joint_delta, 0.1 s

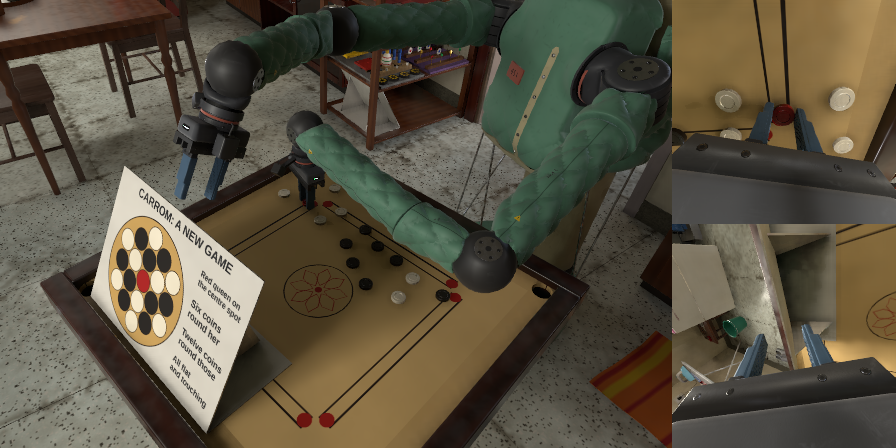R joints 96 -2 -78 51 -109 76 -60, 1036 224 308, 46 20 -87, -80 -34 -50, 50. L joints 70 24 -75 99 72 -99 78, 753 -30 17, 0 0 -100, 11 -99 0, 30. Torso joints 460. Base. Camera 1083 918 819, -30 -69 -66, -92 38 2

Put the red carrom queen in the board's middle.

L507506507504509492497493 B500500500
